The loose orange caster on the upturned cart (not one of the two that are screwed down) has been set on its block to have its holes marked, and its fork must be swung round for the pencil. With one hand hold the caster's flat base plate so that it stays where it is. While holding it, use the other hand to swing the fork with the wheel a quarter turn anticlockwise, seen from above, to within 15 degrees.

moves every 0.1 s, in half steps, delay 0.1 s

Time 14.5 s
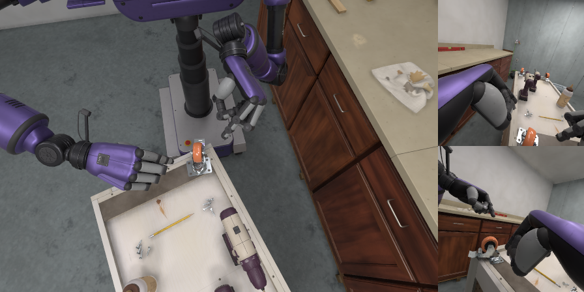C564 R451690325569570516569441457000t537577640i530582718m511576630r482571616l461568605e286606383 L505670343463565433423519561000t537423640i530417718m511423630r482430615l461432604e564724461

R467488478
R481494489i500499500
hold
Ri500499500
Ri500501500 L500498502
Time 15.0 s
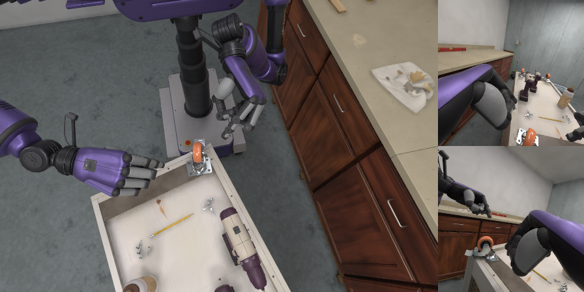C564 R446689321569570517569442458000t537577640i530583718m511576630r482571616l461568605e285604383 L505670343464564433423520560000t537423640i530417718m511423630r482430615l461432604e564724461

hold
R498498502
hold
R498498500
Ri499503501
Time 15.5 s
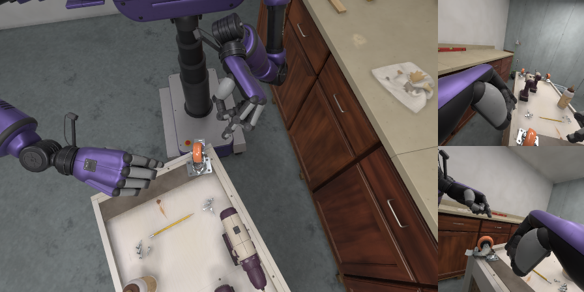C564 R446689321569571517570442458000t537577641i531581717m511576630r482571616l461568605e285603383 L505670343464564433423520560000t537423640i530417718m511423630r482430615l461432604e564724461

R498498502
hold
hold
hold
hold
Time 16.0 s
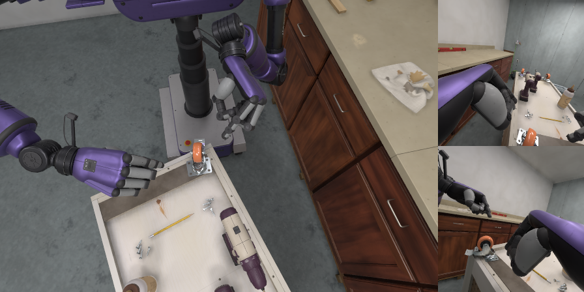C564 R446689321569571517570442458000t537577640i530582717m511576630r482571616l461568605e285603383 L505670342464564433423520560000t537423640i530417718m511423630r482430615l461432604e564724461

hold
hold
hold
hold
hold
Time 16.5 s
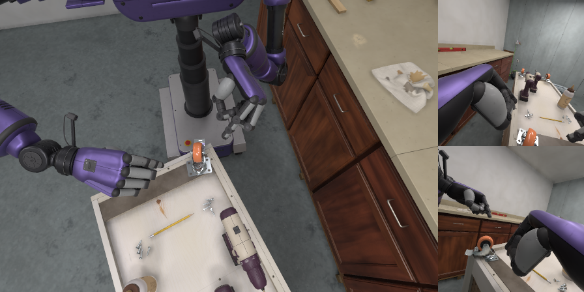C564 R446689321569571517570442458000t537577640i530582717m511576630r482571616l461568605e285603383 L505670342464564433423520560000t537423640i530417718m511423630r482430615l461432604e564724461

hold
hold
hold
hold
hold
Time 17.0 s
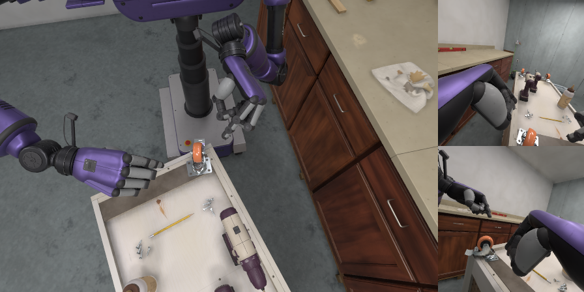C564 R446689321569571517570442458000t537577640i530582717m511576630r482571616l461568605e285603383 L505670342464564433423520560000t537423640i530417718m511423630r482430615l461432604e564724461

done
